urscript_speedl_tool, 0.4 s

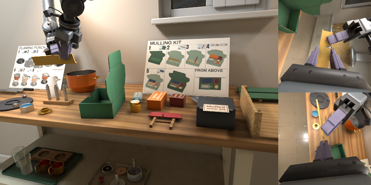R -289 83 794, -38 84 40, 24 -33 91, 3. L -333 94 827, 36 25 -90, -11 -95 -30, 39. Base. Camera 336, -2 30 95, 100 6 0

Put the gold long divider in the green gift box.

speedl(in_tool([0.000, 0.000, 0.000, 0.00, 0.00, 0.00]), a=5) # right
rq_move(244) # right
speedl(in_tool([0.000, 0.000, 0.000, 0.00, 0.00, 0.00]), a=5) # left
rq_move(103) # left
set_base([0.000, 0.000, 0.000])
